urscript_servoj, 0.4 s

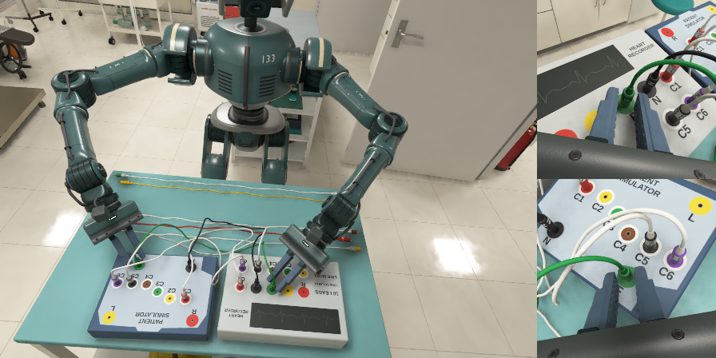R joints 85 48 -94 78 102 -43 -22, 633 -211 69, 45 47 -76, 72 -70 0, 19. L joints 81 37 -93 73 106 -25 -25, 677 118 83, 58 -60 -55, -73 -69 -1, 19. Torso joints 368. Base. Camera 981 55 708, -71 4 -71, -3 100 9
servoj([1.4792, 0.8294, -1.6401, 1.3655, 1.7880, -0.7447, -0.3818]) # right
rq_move(212) # right
servoj([1.4208, 0.6498, -1.6317, 1.2685, 1.8533, -0.4348, -0.4323]) # left
rq_move(212) # left
set_torso([0.368])
set_base([0.000, 0.000, 0.0000])

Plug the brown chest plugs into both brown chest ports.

servoj([1.6125, 0.8839, -1.6273, 1.4326, 1.7547, -0.9986, -0.3709]) # right
servoj([1.6388, 0.7885, -1.7351, 1.4461, 1.8211, -0.6571, -0.3415]) # left
set_torso([0.364])
set_base([0.000, 0.000, 0.0001])
